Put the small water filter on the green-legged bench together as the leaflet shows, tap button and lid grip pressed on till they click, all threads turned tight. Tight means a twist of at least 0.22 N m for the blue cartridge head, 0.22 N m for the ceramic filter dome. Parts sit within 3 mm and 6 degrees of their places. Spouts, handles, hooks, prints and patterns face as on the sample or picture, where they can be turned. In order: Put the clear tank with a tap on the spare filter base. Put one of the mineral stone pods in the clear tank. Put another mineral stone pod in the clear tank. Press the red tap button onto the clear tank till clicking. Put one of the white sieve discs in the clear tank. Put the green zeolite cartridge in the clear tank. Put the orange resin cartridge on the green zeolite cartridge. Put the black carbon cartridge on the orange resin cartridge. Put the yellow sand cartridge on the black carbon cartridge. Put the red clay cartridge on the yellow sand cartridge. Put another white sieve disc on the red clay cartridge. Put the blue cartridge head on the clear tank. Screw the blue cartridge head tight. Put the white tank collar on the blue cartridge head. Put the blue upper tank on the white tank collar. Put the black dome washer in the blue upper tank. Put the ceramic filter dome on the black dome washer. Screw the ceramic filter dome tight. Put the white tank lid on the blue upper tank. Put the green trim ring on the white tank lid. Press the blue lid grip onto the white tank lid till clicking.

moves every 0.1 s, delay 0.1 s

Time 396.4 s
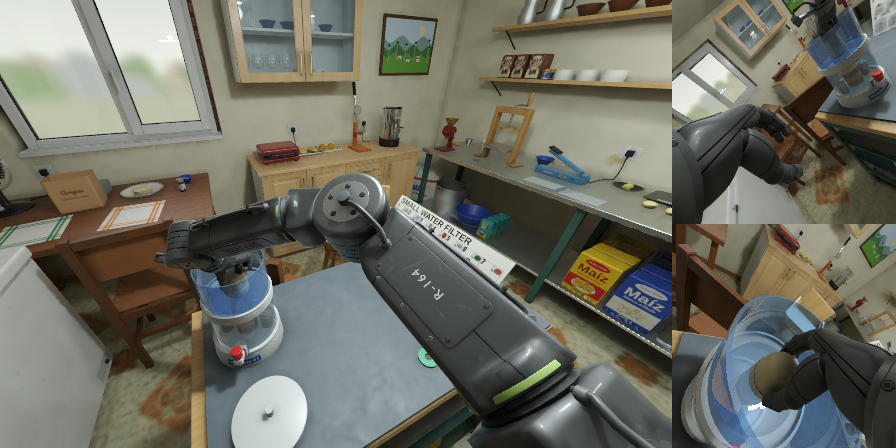C532 R444606357500600500518500598053t513506605i521572605m506572605r492533549l482533545e512540318 L382600280499595531502531405040t512487604i520434605m505435605r491467556l482468550e388561170 E474532

R502498499499438500500t500496500i500504500m500505500r500500502l500500501
R503498499499433500500t500497500i499502500m500503500
R503498500500433501500m500501500r499501504l500501503
R502498500500435502500l500500503
R501498500500436502500r500501503
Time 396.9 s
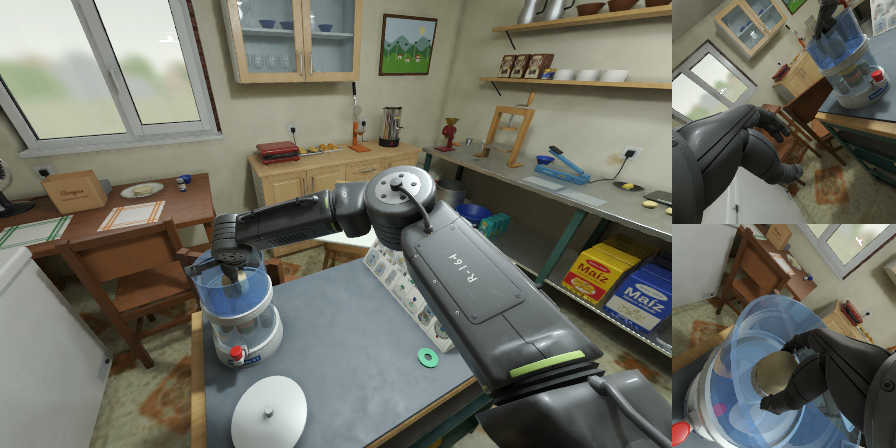C532 R444606357502600499438502578061t513503605i520576605m506576605r492533551l482533546e530541325 L382600280499595531502531405040t512487604i520434605m505435605r491467556l482468550e388561170 E474532

R501498501501437502500t500501500r500500502l501499502
R501498502500436502500l500500501
R502499502500434501500r500500501l500500501
R501500499499445502500r500500501
R501500497499467503500
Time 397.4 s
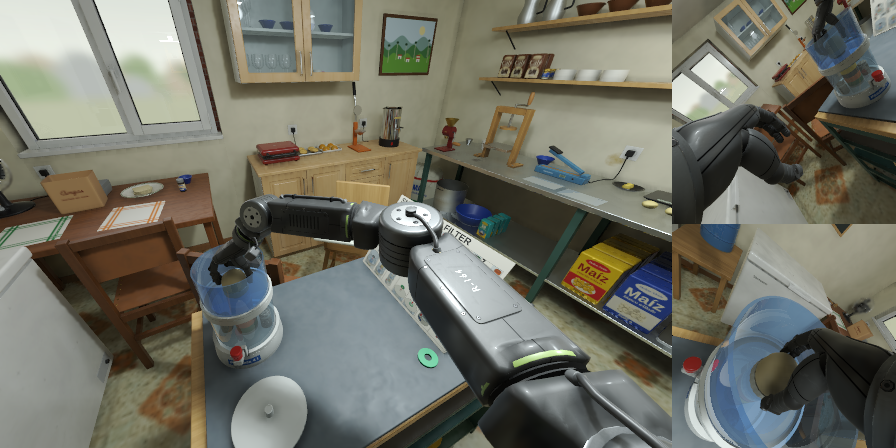C532 R444605358502600500400502493060t513503605i520576605m506576605r492534555l482533549e532557327 L382600280499595531502531405040t512487604i520434605m505435605r491467556l482468550e388561170 E474532

R501500497500486502500
hold
R503499499
hold
R502499500500501500500t500504500i500495500m500495500
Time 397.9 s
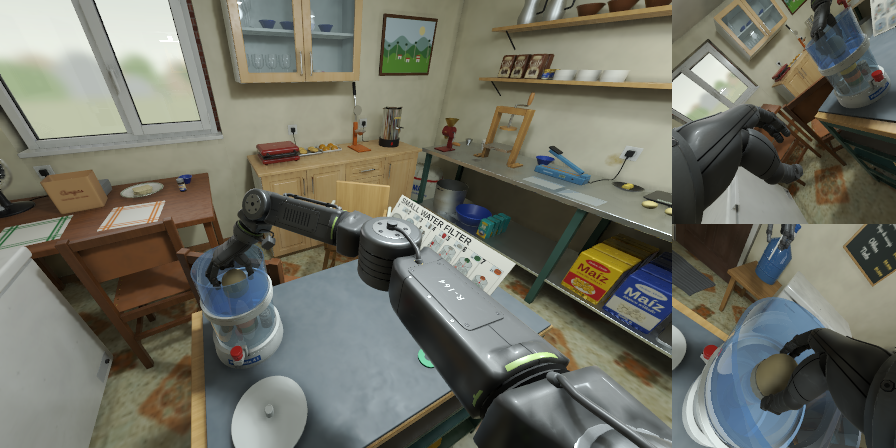C532 R444606357500600500407500464060t513503605i520576605m506576605r492534555l482533550e526560326 L382600280499595531502531405040t512487604i520434605m505435605r491467556l482468550e388561170 E474532

R501499500500502499500
R502499499500503499500t500504500i500495500m500495500
R502499499501503500500t500504500i499500500m499500500
R503500500501517500500t500501500m500499500e517493505
R503500501501539500500t501510500i500495500m500495499r500500499
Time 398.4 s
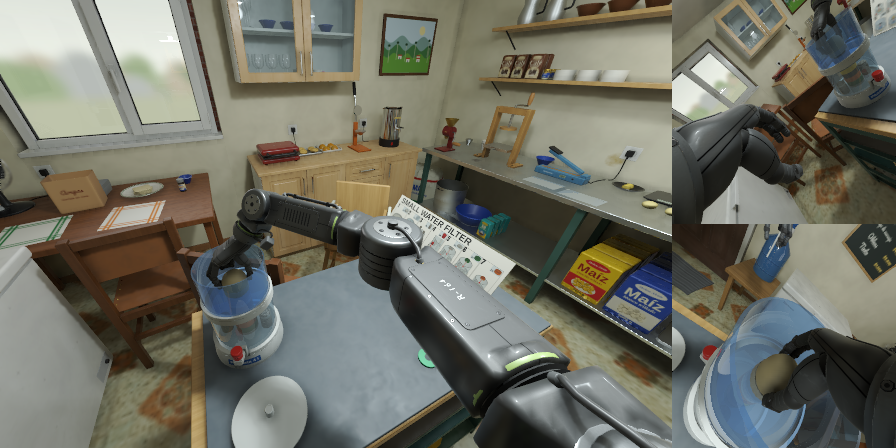C532 R444606357500600500406500467053t513507605i520572605m506572606r492534555l482533550e527560326 L382600280499595531502531405040t512487604i520434605m505435605r491467556l482468550e388561170 E474532

R502500499500555500500t501518498i500489499m500489498r500500497l501501498
R502500498500562501500t501524496i499486499m499487497e518457501
R502501498500563502500
R502501498500563502500t502524496i498485499m500486498r500500498l500500498
R502501499501563502500r500500498
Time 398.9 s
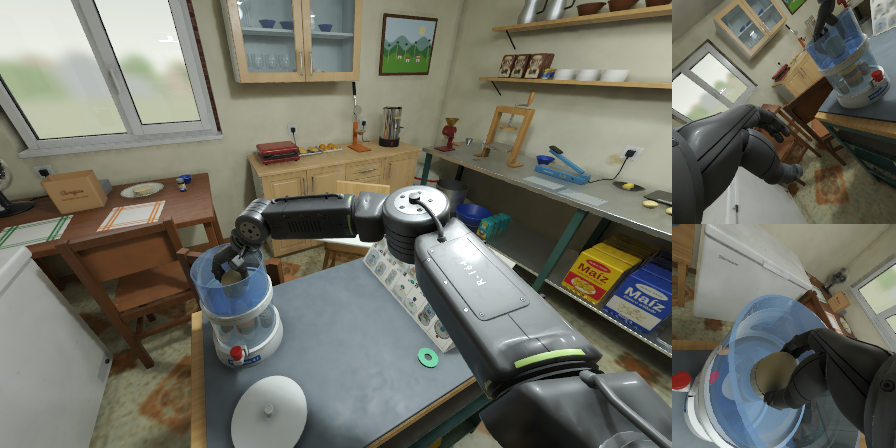C532 R444606357502600500409502540049t512510605i520572605m505571605r492534553l482533548e535546328 L382600280499595531502531405040t512487604i520434605m505435605r491467556l482468550e388561170 E474532

R502501500501565501500t503523496r500500498l500500498e465489488
R502501500502568501500m500486497r500500498l500500498
R502501500502570500500e447506480
R502501500502563500500r500500498l500501498e446506476
R502501499501542499500
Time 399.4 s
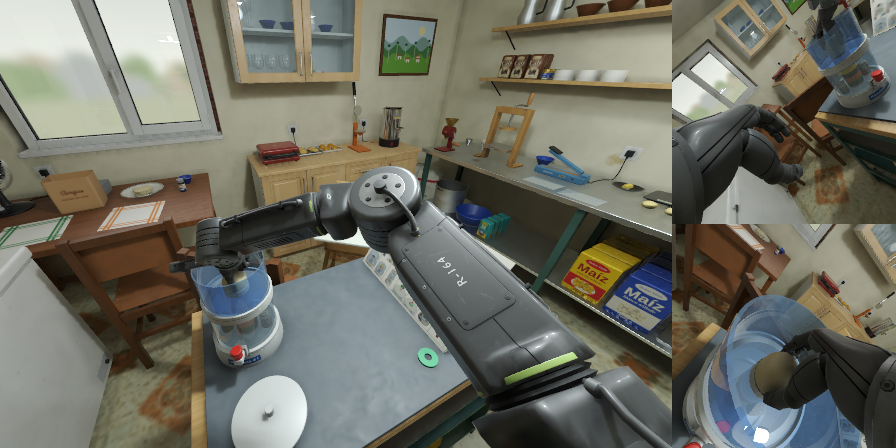C532 R444606358500600499484501599049t513509605i520571605m506570605r492534550l482533545e521540322 L382600280499595531502531405040t512487604i520434605m505435605r491467556l482468550e388561171 E474532

R502500499
Rt503525495m500489498r500501499l500501499
hold
hold
Rt501517498i499491499m500493499
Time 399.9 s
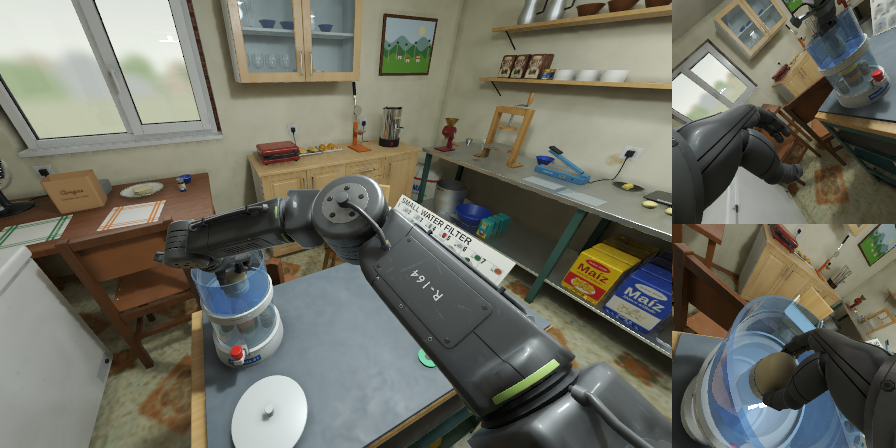C532 R444606357500600500520500598049t513508604i520570606m506570605r492535548l482535543e512541318 L382600280499595531502531405040t512487604i520434605m505435605r491467556l482468550e388561170 E474532

R501500499501499500500t500504500i500498500m500498500
R501500499501498500500t499499500i500501500m500501500
R502499499500493500500t500498500i500501500m500501500
R502499499500474500500t500498500i500502500m500502500e519492509
R501499499500453500500t500498500i500502500m500502500e538496518
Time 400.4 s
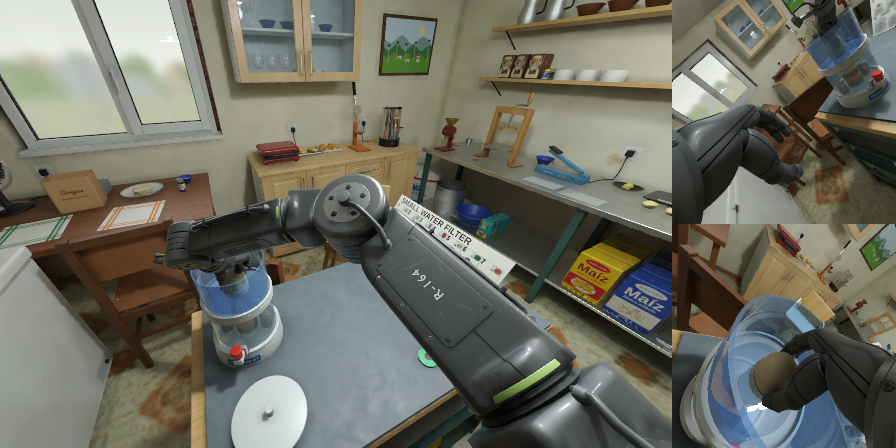C532 R444606357501600500514500599053t513506604i520573605m506572605r492535548l482535543e512540318 L382600280499595531502531405040t512487604i520434605m505435605r491467556l482468550e388561170 E474532

R502499499500439500500t499496500i500504500m500504500r500500502l500499502
R503498499499433501500i500502500r500499504
R502497499499432501500t500498500m500502500r500499503l500498505
R502497500500433501500r500499505l500499503
R501498500501435501500l500500503
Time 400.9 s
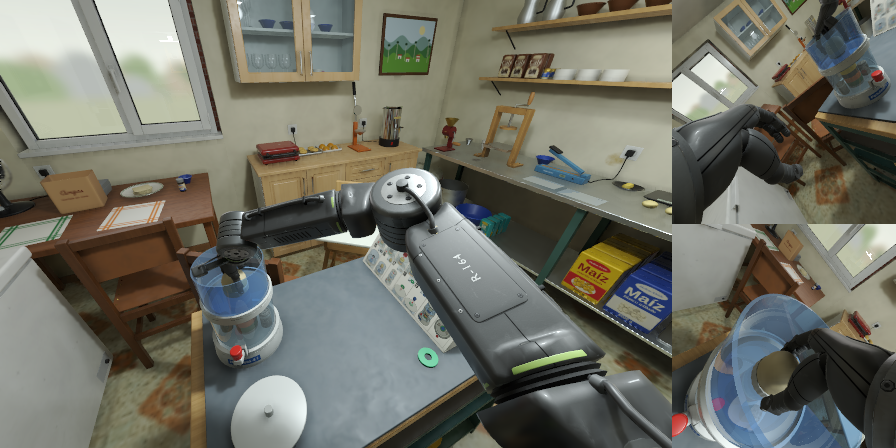C532 R444606357502600499430502571061t513503604i520576605m506576605r492534551l482533546e530541326 L382599280499595531502531405040t512487604i520434605m505435605r491467556l482468550e388561170 E474532

R501498501500436502500l501500503
R501498501500435502500r500501502
R501499501499434502500
R501500499499448502500
R501500497499469502500
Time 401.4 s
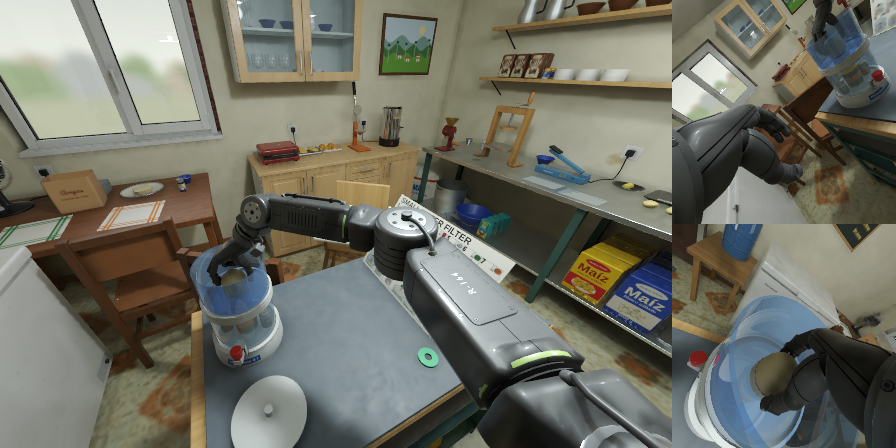C532 R444605357501600500403501475061t513502604i520576605m506576605r492534556l482533550e529559326 L382600280499595531502531405040t512487604i520434605m505435605r491467556l482468550e388561170 E474532

hold
hold
hold
R502499500500501500500t500502500m500499500
R502500501500502500500t500506500i500496500m500495500
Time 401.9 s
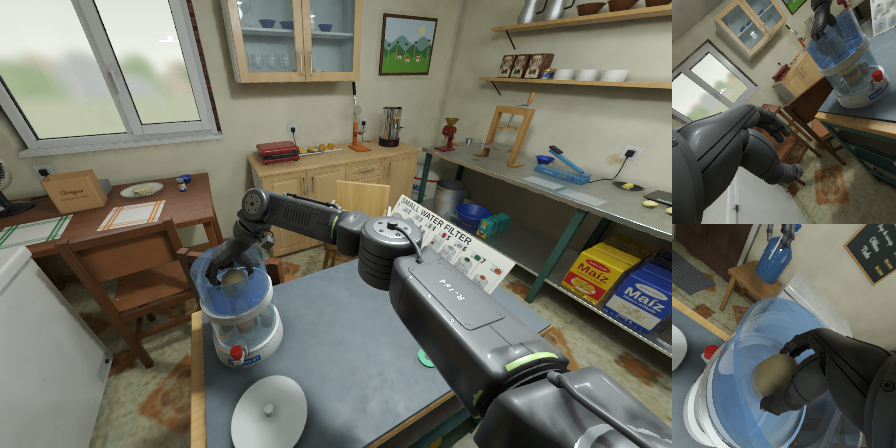C532 R444605357500600500406500465061t513503604i520576605m506576605r492534556l482533550e526560326 L382600280499595531502531405040t512487604i520434605m505435605r491467556l482468550e388561170 E474532

R501499501501503500500
R502499500501507500500t499505500i500496500m500495500
R502499500501526500500t499500500i500495500m499500500e522489507
R502500500500546500500t500501500i499500500m500499500
R503500499500559501500t501511500i499496500m500495499r500500499l500500499
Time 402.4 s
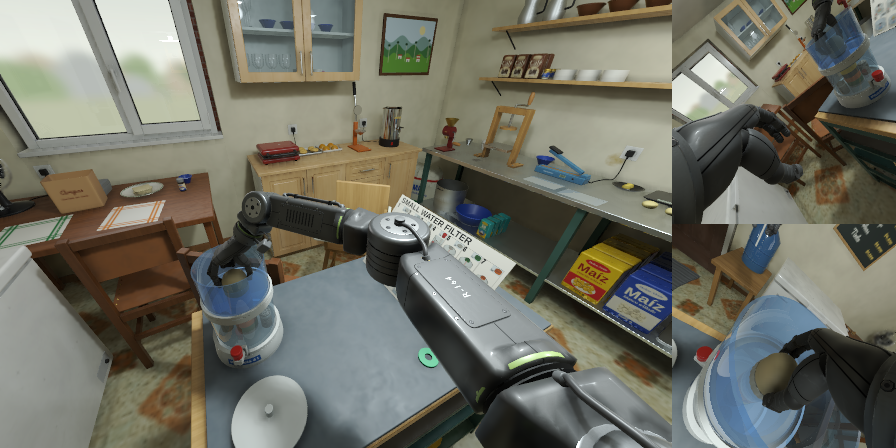C532 R444606358501600501401501484053t512506604i521572605m505573605r492534556l482533550e530559327 L382600280499595531502531405040t512487604i520434605m505435605r491467556l482468550e388561170 E474532

R503501498500563502500t501520498i499491499m500490498r500500497l500500498e512457500
R502501498500564502500t502525496i499487499m500487498
R501501498500564502500t502523496l500500498
R501501499501566501500t503524496i498485499m500486498r499500498l501500498e466475486
R501500500501568501500r499500498
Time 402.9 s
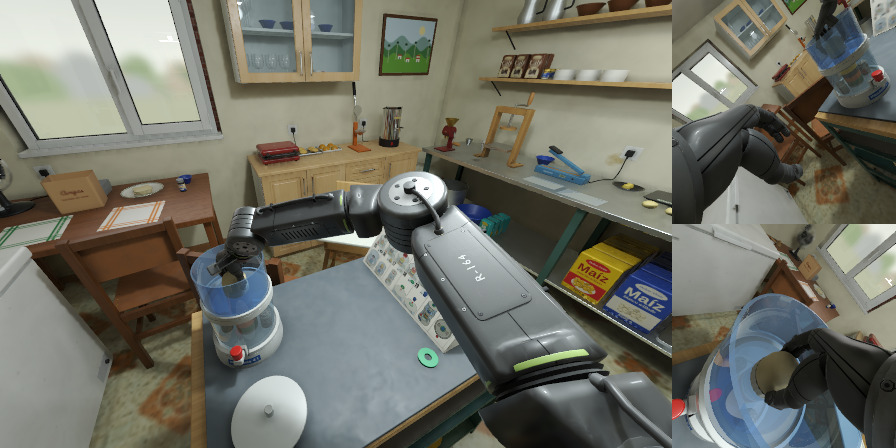C532 R444606357501600499429501571049t511510604i521572605m505572605r492534553l482533548e533543327 L382600280499595531502531405040t512487604i520434605m505435605r491467556l482468550e388561170 E474532

R501500500502570501500r500500498l500500498e449496480
R502501500502569500500t503524495r500500498l500500498e444505476
R502500500501553500500
R502500499501530500500t503526495i498488499m499489498r500500498l500500498e470505486
hold
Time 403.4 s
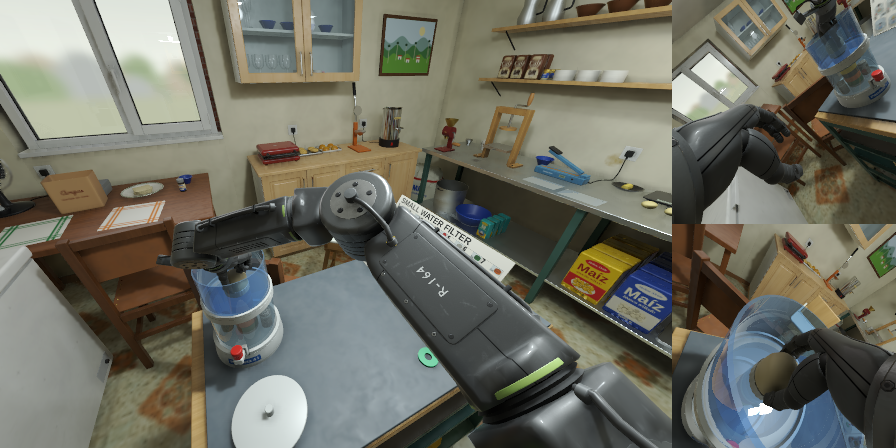C532 R444606358500600500515500599049t512508604i521570605m505570605r492534550l482533545e515540319 L382600280499595531502531405040t512487604i520434605m505435605r491467556l482468550e388561171 E474532

hold
R502500500500501499500r500501499l500501499
hold
hold
R502500500500499500500t501523496i499489499m501490498r500501499
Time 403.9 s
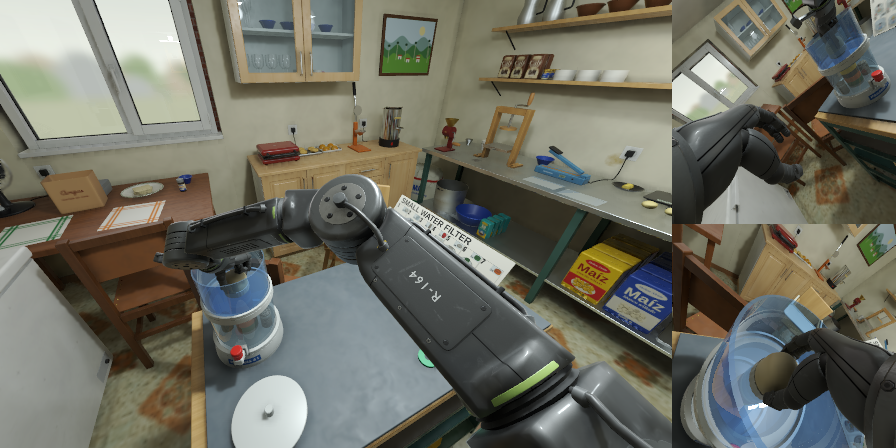C532 R444606358500600500521500598049t513509604i520570606m504570605r492535548l482534543e511540317 L382600280499595531502531405040t512487604i520434605m505435605r491467556l482468550e388561171 E474532

Rt500511499i500495500m500495499
R502499499500498501500t500499500i500501500m500501500r500499500
R502499499500494500500r500499501
R501499499500474500500t500499500i500502500m500502500
R501499499500453500500t500499500i500502500m500502500
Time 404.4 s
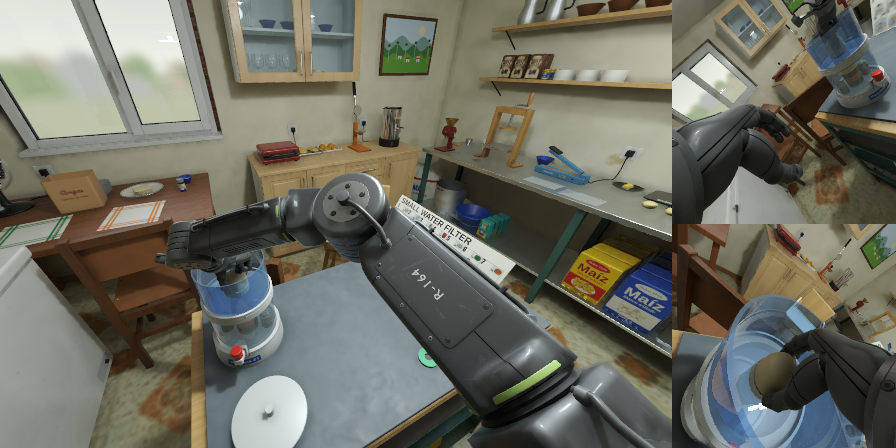C532 R444606357500600500515500599053t513506604i520572606m504571605r492534548l482534543e512540318 L382600280499595531502531405040t512487604i520434605m505435605r491467556l482468550e388561170 E474532

R502498499500438501500t499497500i500504500m500504500
R503498499500433501500t499496500i500504500m500504500r500500502l500500502
R502498499500433501500i500502500m501503500r500499505l500499503
R501498500500435501500t500499500m501501500l500499505
R501498500500436501500
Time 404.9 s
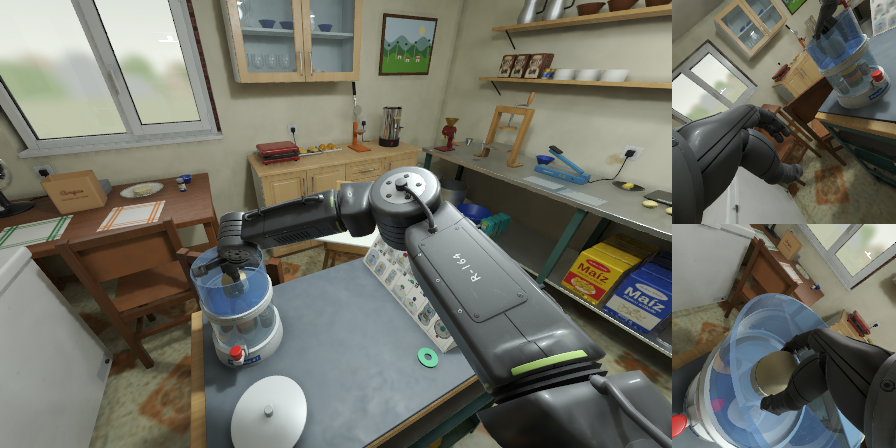C532 R444606357501600499431501572061t513502604i520576606m505576605r492534552l482534545e530541325 L382600280499595531502531405040t512487604i520434605m505435605r491467556l482468550e388561170 E474532

R501498501500437502500r500500503l501499503
R501498501500436502500l501500502
R501499501500434502500
R501499499499445503500l500500501
R501500497499467503500
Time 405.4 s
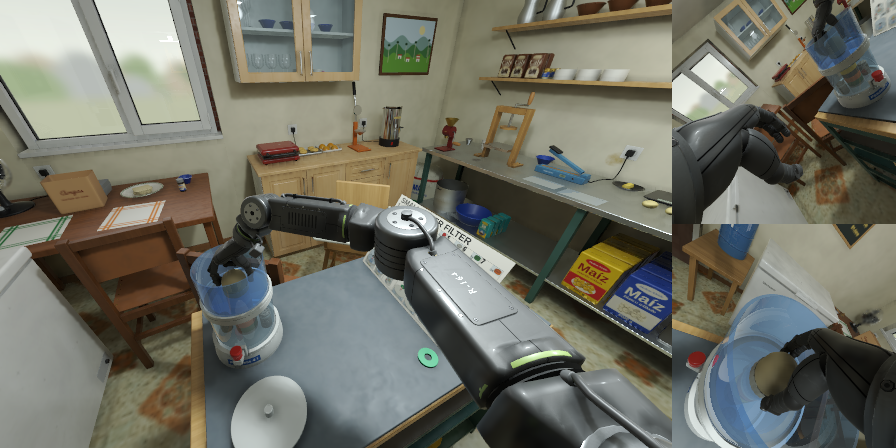C532 R444606358502600501401502484061t513503604i520576606m505576605r492533555l482533550e532556327 L382600280499595531502531405040t512487604i520434605m505435605r491467556l482468550e388561170 E474532

R502500497500486502500
hold
R503499499
Rt500501500i500501500
R501499500500501499500t500505500i500496500m500495500
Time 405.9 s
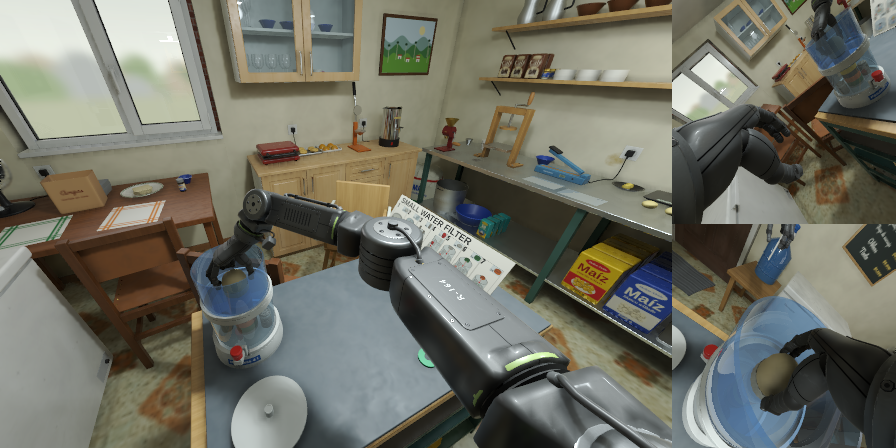C532 R444606357499600500406499465061t513503604i520576606m505576605r492533555l482533550e526560326 L382600280499595531502531405040t512487604i520434605m505435605r491467556l482468550e388561170 E474532

R501499500500502499500
R501499499500503499500t500505500m500495500
Rt500505500i500496500m500500499
R503499499501517500500t499500500m500501500e516492506
R502500500501539499500i500501500m500499500
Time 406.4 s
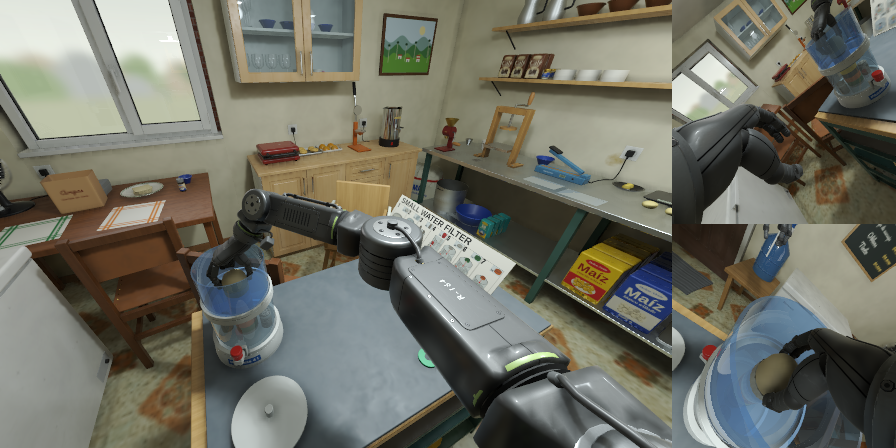C532 R444606357501600500405500468052t512507604i520572606m505573605r492533555l482533550e526560326 L382600280499595531502531405040t512487604i520434605m505435605r491467556l482468550e388561170 E474532

R503500499501556500500t501510500i499496500m500494500r500501499l500500499
R502500498500562501500t502520498i499491499m500490498r500500498l500500498
R502500498500563502500t502525496i498487499m500487498r500500497l501500498
R501501498501564502500m500487497l501500498e484458490
R501501499501565502500t503524496i498486499m500486498r500500498l501500498
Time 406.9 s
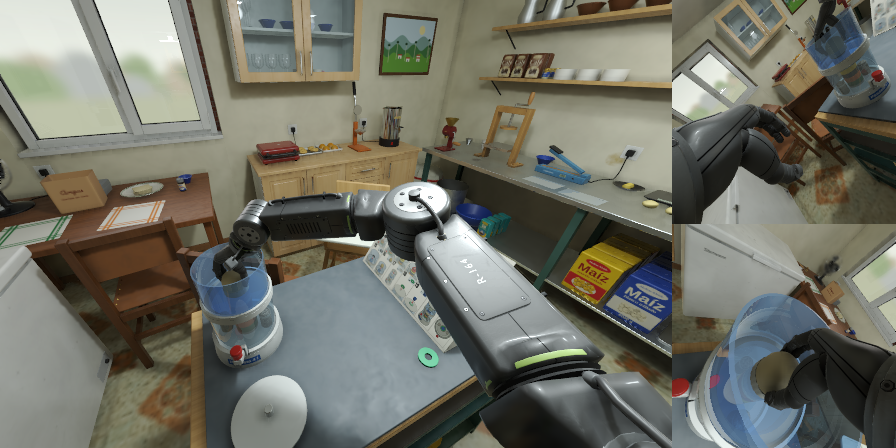C532 R444606357502600499413502549049t511510604i521572605m505572605r492534553l482533548e535547328 L382599280499595531502531405040t512487604i520434605m505435605r491467556l482468550e388561170 E474532

R501500500502567501500m500485497r500500498l500500498e464488487
R501500500502569501500r500500498l500500498
R502500500502570500500r500500498l500500498e447507480
R502500499502562500500e446505476
R502500499502540500500t502525495m499488498r499500498l500501498
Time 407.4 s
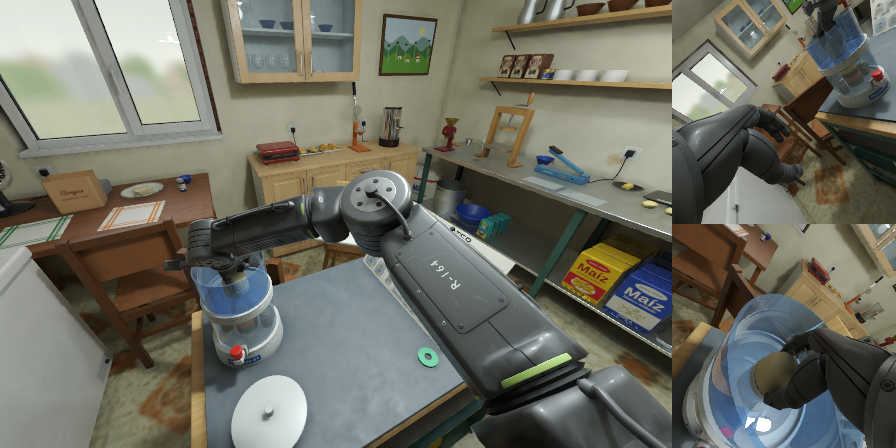C532 R444606358500600499496501600049t512509605i521571605m506570605r492533550l482533545e520541322 L382600280499595531502531405040t512487604i520434605m505435605r491467556l482468550e388561171 E474532

hold
hold
Rm500487497r500501499l500501499
hold
Rt501515499i499492500m500492499
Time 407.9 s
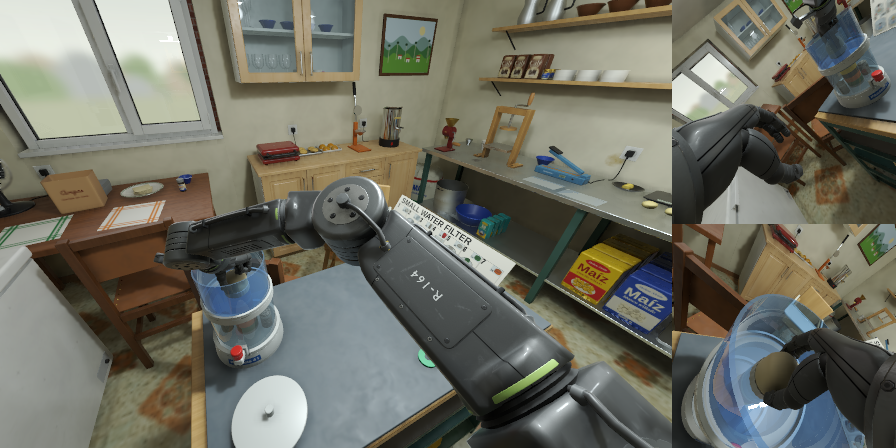C532 R444606357500600500521500598049t513509604i520571605m505570605r492534548l482534543e512541318 L382600280499595531502531405040t512487604i520434605m505435605r491467556l482468550e388561170 E474532

R502499500501499499500t500503500i500499500m500499500r500499500l500499500
R502499500501498499500t500499500i500501500m500501500r500499501
R501499500500497500500t500499500i500502500m500502500
R501498500500489500500t499499500i500502500m500502500
R501498500500468500500t499498500i500503500m500503500e524492511
R502499499500448500500t500495500i500504500m500504500r500500501l500500502
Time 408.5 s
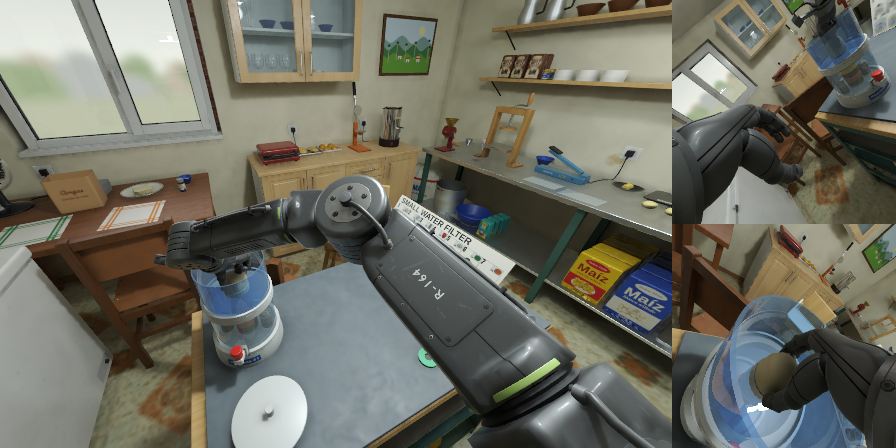C532 R444606357501600500511500599054t513506605i521574606m505573606r492533549l482533543e513541318 L382600280499595531502531405040t512487604i520434605m505435605r491467556l482468550e388561170 E474532

R503499499499436500500i499502500m500503500r500500502e552505523
R503498499499432500500t500498500r500501504l500501504
R502498499499432501500r500500503l501499504
R502498500500433501500t500501500l501499503
R501498501500435502500r500500502l501499502
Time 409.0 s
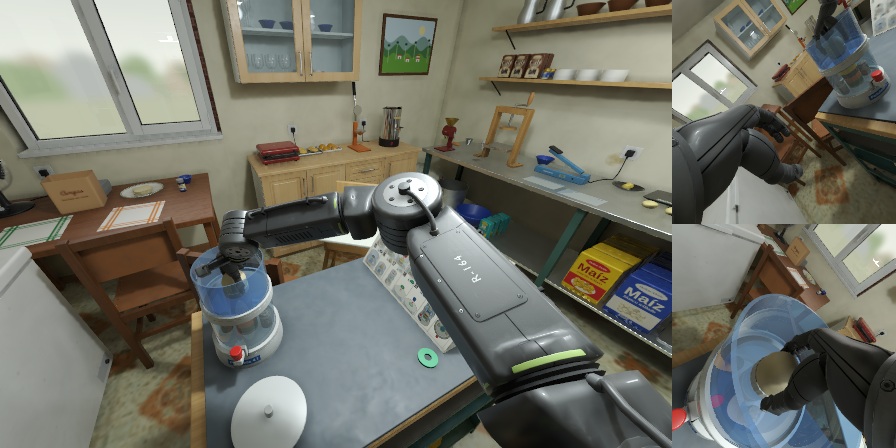C532 R444606357503600499426502567061t512502605i520576606m505576606r492533552l482533548e531543326 L382600280499595531502531405040t512487604i520434605m505435605r491467556l482468550e388561170 E474532

R501498501500436502500r500500502
R501499501499435502500l500500501
R502500500499437502500r500500501l500500501e463528492
R501500498499454502500r500501501
R500498497500475502500
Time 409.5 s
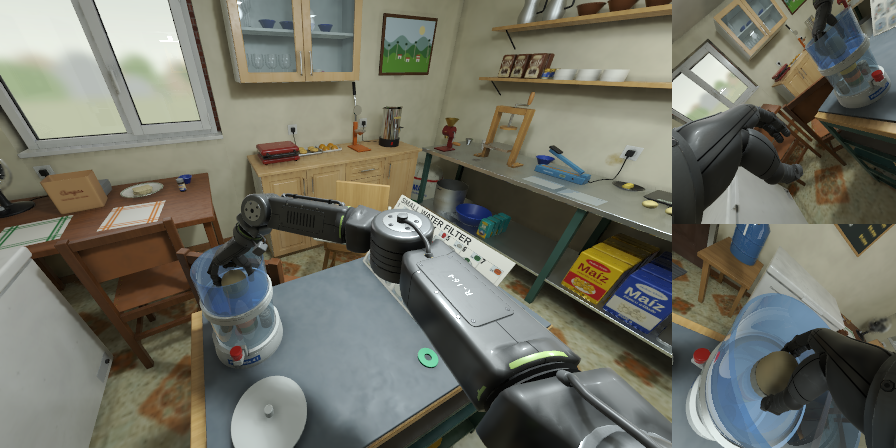C532 R444606358502600500403502478061t513503605i520576606m505576606r492533555l482532550e531557327 L382600280499595531502531405040t512487604i520434605m505435605r491467556l482468550e388560170 E474532

hold
R503499499
Rm501500500
hold
hold
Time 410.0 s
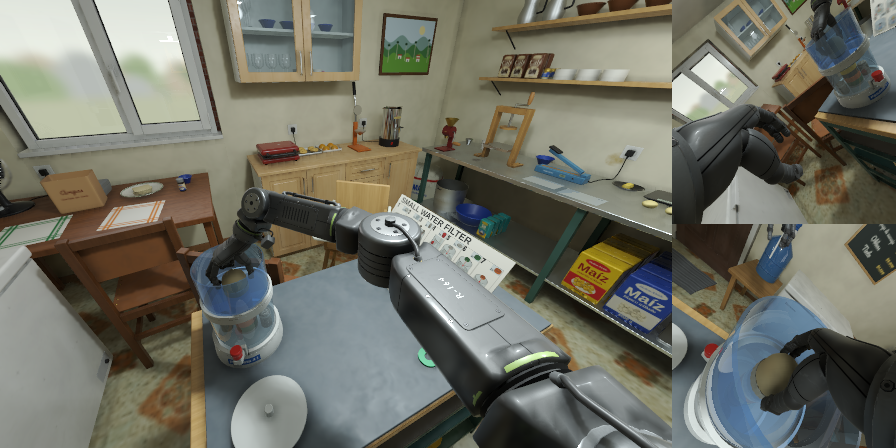C532 R444605357501600501406501465061t513503605i520576606m505576606r492534555l482533550e526558326 L382599280499595531502531405040t512487604i520434605m505435605r491467556l482468550e388561170 E474532

hold
R501499500
R501499501
hold
hold
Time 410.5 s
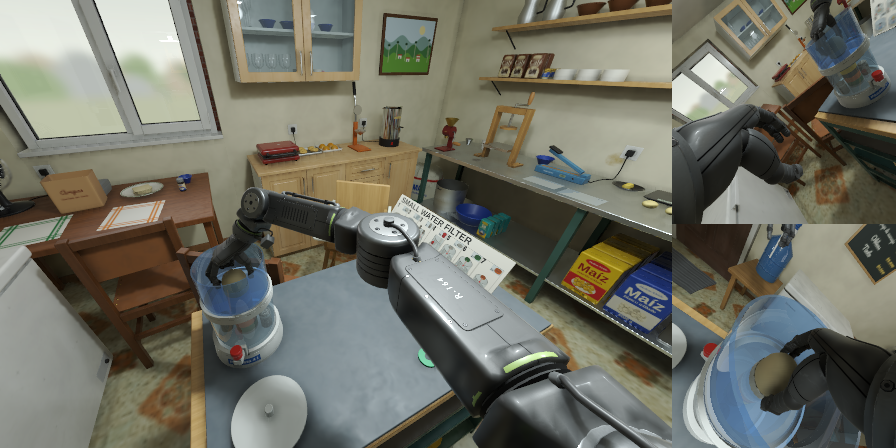C532 R444605358501600501406501465061t513503605i520576606m506576606r492534555l482533550e525558325 L382599280499595531502531405040t512487604i520434605m505435605r491467556l482468550e388561170 E474532

hold
hold
R502500498500501501500t500505500i500496500m500495500
R502500498499502501500
R503500497499503501500i500496500m500495500
R502499497500507501500t500504500i500496500m500498500
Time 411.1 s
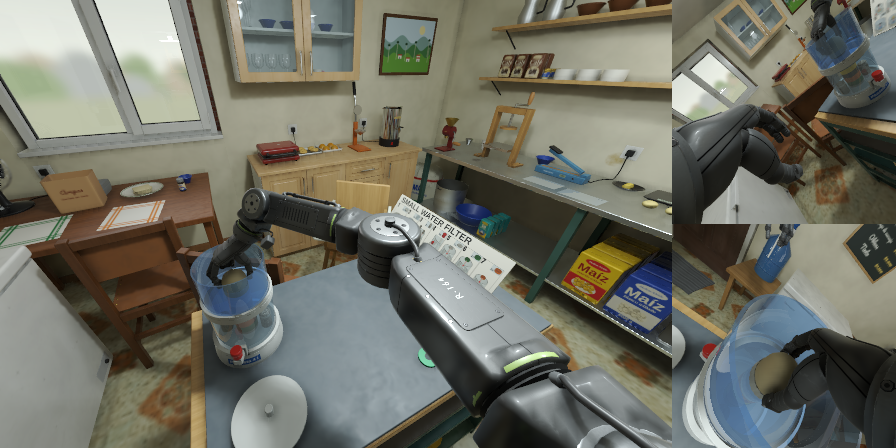C532 R444606358500600500406500466053t513506605i520573606m506572606r492534555l482533550e526558326 L382599280499595531502531405040t512487604i520434605m505435605r491467556l482468550e388561170 E474532

R502500498500526500500t500499500i500496500m500500499
R502500499500546500500t501500500i500501500m500499500
R503500498500558500500t502510500i500497500m500495499r500500499l500500499e525463505
R503500498500561501500t502520498i499492499m499490498r500500497l500500498
R502500498500561502500t502525496i499487499m499487497l501500498
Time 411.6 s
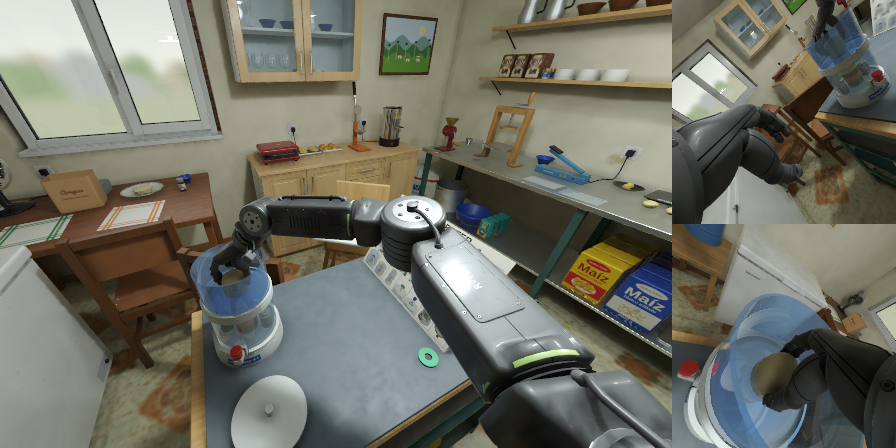C532 R444606357502600500402502520051t512508605i520572606m506572605r492534555l482533549e535553328 L382600280499595531502531405040t512487604i520434605m505435605r491467556l482468550e388561170 E474532

R501500498500561502500t502522496m499486497l501500498
R501500499500563501500t502523496i499485499m500485498r500500498l501500498
R502500500501566500500r500500498l500500498e461494487
R502500500501569500500m500485497r500500498l500500498
R502500500501570500500i498486499r500500498l500500498e444507478
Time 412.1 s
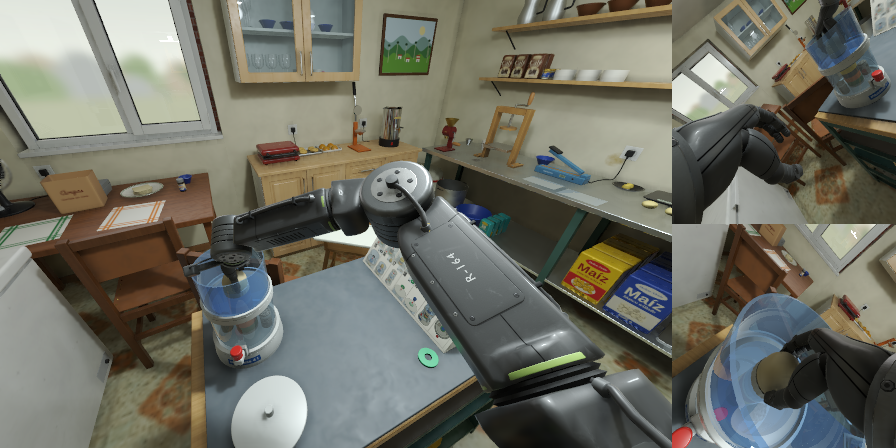C532 R444607357500600499460501591049t512510605i521571605m505571605r492534551l483533546e527538324 L382600280499595531502531405040t512487604i520434605m505435605r491467556l482468550e388561170 E474532

R502500499501557499500
R502499498501535499500m500487498r500500498l500501498
hold
hold
Rr499501499l500501499
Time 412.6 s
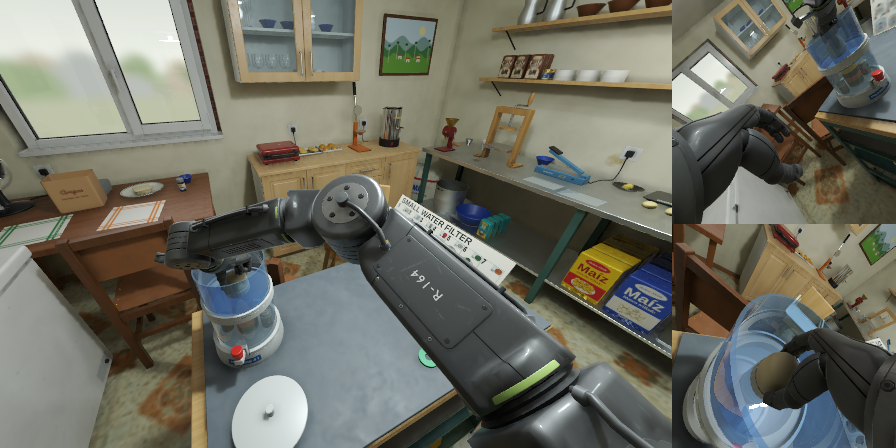C532 R444606357499600499521501598049t513509605i520571605m505571605r492534548l482533544e512540317 L382600280499595531502531405040t512487604i520434605m505435605r491467556l482468550e388561170 E474532

hold
Rt500513499i499493500m500493499
R502499499501498499500t499500500i500499500m500499500r501499501l500499501
R502498499501497499500t500499500i500501500m500501500
R503498499501497499500t500498500i500501500m500501500
R502498499500485500500t500498500i500502500m500502500
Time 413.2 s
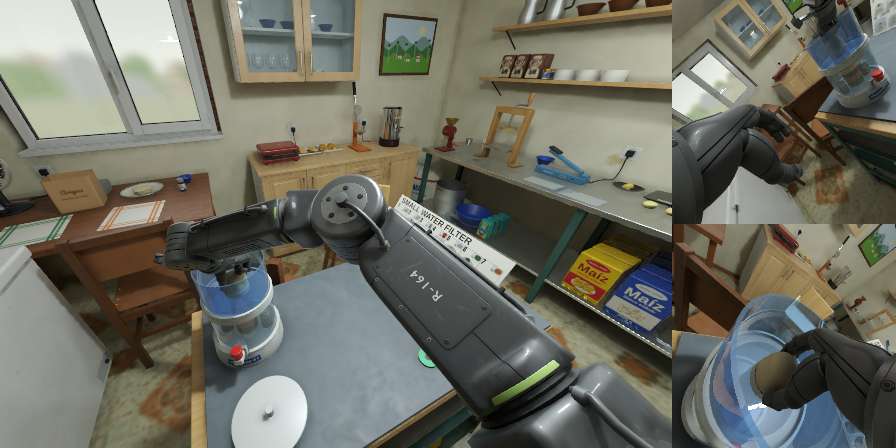C532 R444606357500600500519500598052t513507605i520572606m505572606r492534548l482533544e512540317 L382600280499595531502531405040t512487604i520434605m505435605r491467556l482468550e388561170 E474532

R502498499500464500500t500498500i500502500m500503500
R502498499499444500500t499496500i500504500m500504500r500500502l500500501
R502498499499434500500i500502500r500499502l500500503
R502498499499432501500m500501500r499501504l500500502
R502498500500432501500r499500503l500500504
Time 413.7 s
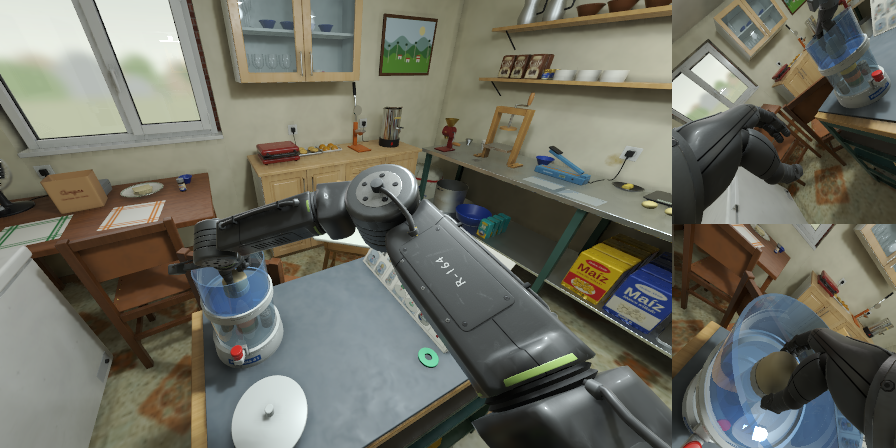C532 R444606357502600499464501593060t513503605i520576606m506576605r493533550l482533545e525539323 L382600280499595531502531405040t512487604i520434605m505435605r491467556l482468550e388561170 E474532

R502498500500434501500
R501498501500435502500r500500502l501500503
R501498501500436502500m500499500r500500502
R501499501499434502500t500501500
R501499500499439502500r500500501
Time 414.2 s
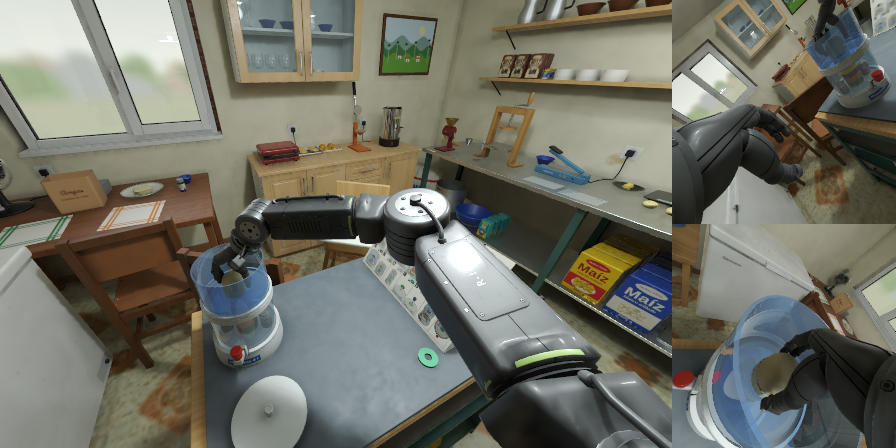C532 R444606357503600501402503520061t513502605i520576606m505576606r492533554l482533549e536551328 L382600280499595531502531405040t512487604i520434605m505435605r491467556l482468550e388561170 E474532

R501500498499458503500
hold
hold
hold
hold
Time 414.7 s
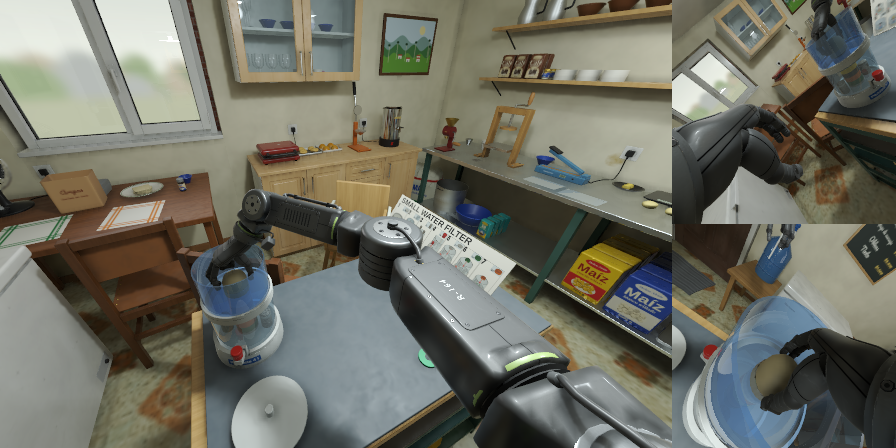C532 R444606357500600500406500465060t513503605i520576606m505576606r492533555l483533550e527560326 L382600280499595531502531405040t512487604i520434605m505435605r491467556l482468550e388561170 E474532

R502500500500501499500t500503500i500497500m500496500
R501500500500502499500t500504500i500496500m500495500
R501499500500503500500m500495500
R502499500500507500500t500504500i500496500m500500499
R502500500501525500500t500500499i500496500m500501500e521488507
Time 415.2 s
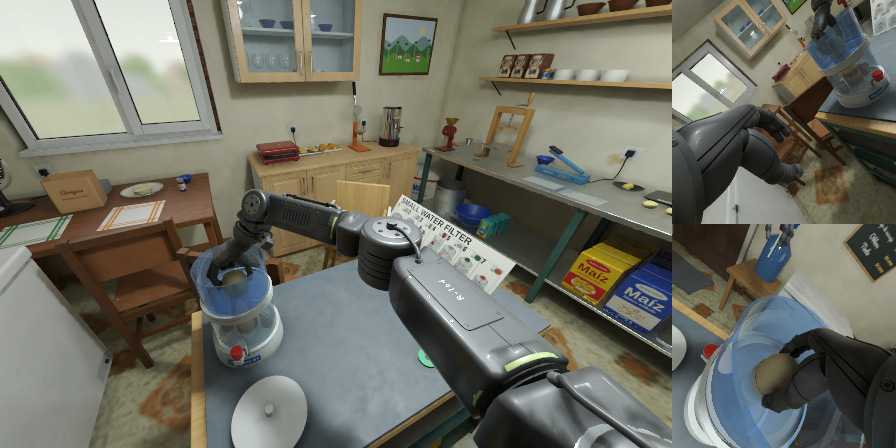C532 R444606357501600500406501467054t513506605i520573606m506572606r492533555l483533550e526560326 L382600280499595531502531405040t512487604i520434605m505435605r491467556l482468550e388561170 E474532

R502501500501546500500t500499500i499500500
R502501499501559501500t501508500i499497500m500495500
R503501498500563502500t501518499i499492500m500490499r500500498l500500498
R502501497500563502500t502525496i499487499m499487497
R501501498500563502500t501522496r500500497
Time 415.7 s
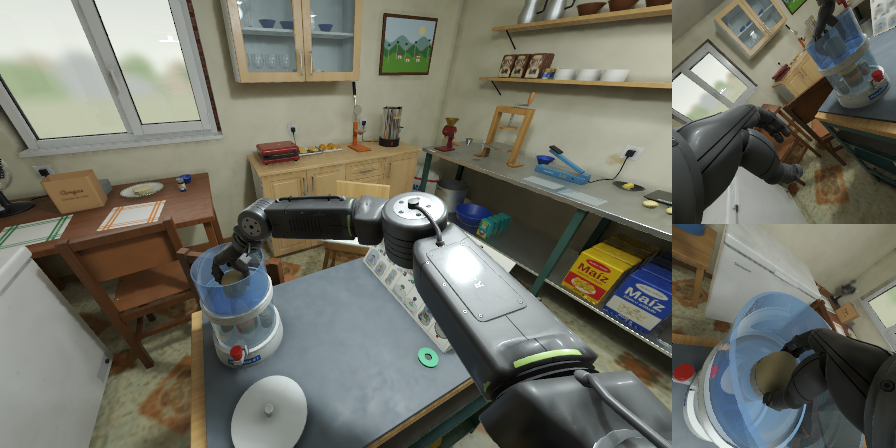C532 R444606358502600501405502530050t513509605i520572606m506572606r492533555l482533549e536549328 L382600280499595531502531405040t512487604i520434605m505435605r491467556l482468550e388561170 E474532

R501501499501564501500t503523496i498485498m500485497l500500498
R501501500501566501500t503522496r500500498
R501500500502559501500r500500498l501500498
R502500499501545500500t503523496m500487498r500500498l501501498
R502500499501532500500
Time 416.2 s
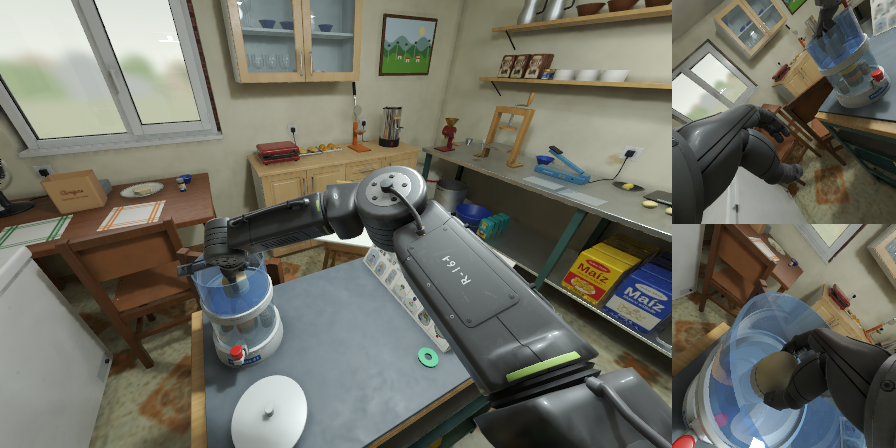C532 R444607358500600500469500595049t512509604i520571605m505570605r492533551l482533546e524540323 L382600280499595531502531405040t512487604i520434605m505435605r491467556l482468550e388561170 E474532

R502500499500526500500t503525496i498488499r500500498l500500498
R502500499501524500500e477505490
R502500499501523500500e476502488
R502500499501518499500
Rr500501499l500501499
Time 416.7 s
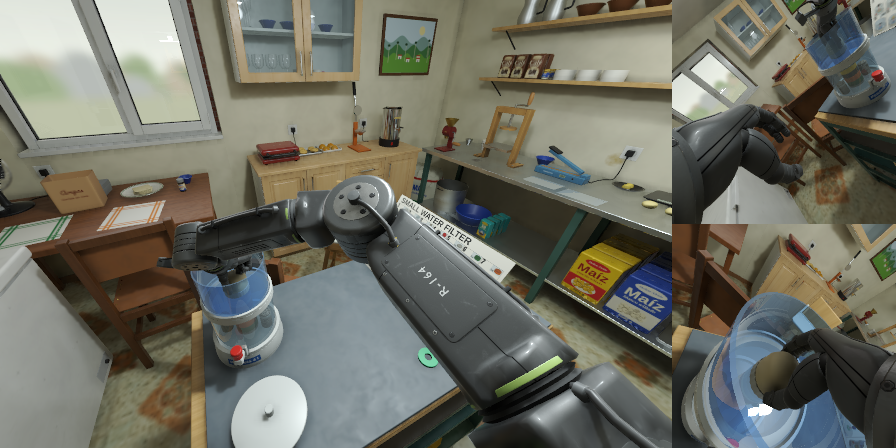C532 R444607357500600500511500599049t513509605i520571605m505570605r492533549l482533544e514541319 L382600280499595531502531405040t512487604i520434605m505435605r491467556l482468550e388561170 E474532

R502500499500504500500
hold
hold
Rt501524496i499488499m500489498r499501500l500501500
R501500499501499500500t500511499i499494500m500495499r500501500
